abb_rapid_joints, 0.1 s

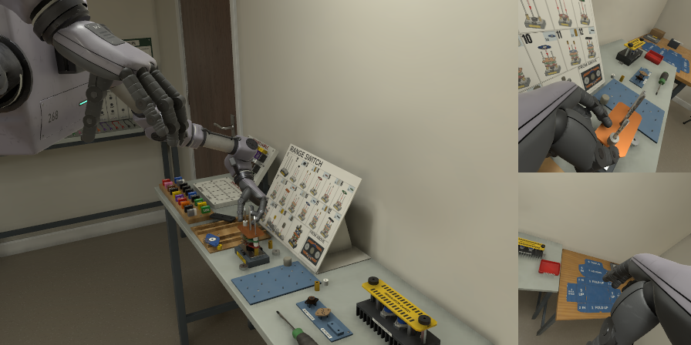R joints 33 99 135 -87 81 -135, 325 -311 599, 0 0 -100, 100 0 0, 96, tips 15 -12 123, 26 105 124, 5 106 125, -16 106 122, -40 102 103. L joints 8 46 46 102 -79 -38, 335 495 104, -27 -71 -65, -96 19 20, 14, tips 15 -28 124, 22 -69 125, 5 -44 74, -11 -40 66, -27 -38 59. Torso joints 768. Base. Camera 554 -887 752, -12 94 -33, 99 11 -4
T_ROB_R: MoveAbsJ [32.7,98.8,134.7,-86.8,80.8,-135.3], vmax, fine, tool0;
T_ROB_R: g_MoveTo 96.0;
T_ROB_R: Set_thumb [15.0,-12.0,123.1];
T_ROB_R: Set_index [25.9,105.4,124.4];
T_ROB_R: Set_middle [5.0,106.3,125.3];
T_ROB_R: Set_ring [-16.1,106.2,121.7];
T_ROB_R: Set_little [-39.7,102.0,103.2];
T_ROB_L: MoveAbsJ [7.9,45.9,45.7,101.6,-79.4,-38.1], vmax, fine, tool0;
T_ROB_L: g_MoveTo 13.7;
T_ROB_L: Set_thumb [14.8,-27.7,124.1];
T_ROB_L: Set_index [22.5,-69.4,125.3];
T_ROB_L: Set_middle [5.0,-43.5,74.0];
T_ROB_L: Set_ring [-11.3,-40.3,65.5];
T_ROB_L: Set_little [-27.1,-37.8,59.1];
Set_torso [768.4];
Set_base [0.0,0.0,0.0];

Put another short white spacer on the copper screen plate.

T_ROB_L: MoveAbsJ [7.1,48.1,48.4,102.5,-80.0,-36.1], vmax, fine, tool0;
T_ROB_L: g_MoveTo 12.3;
T_ROB_L: Set_thumb [14.9,-27.8,124.1];
T_ROB_L: Set_index [22.5,-65.4,125.3];
T_ROB_L: Set_middle [5.0,-43.5,74.1];
T_ROB_L: Set_ring [-11.4,-40.4,65.6];
T_ROB_L: Set_little [-27.4,-37.8,58.7];
Set_base [0.1,-0.1,0.0];
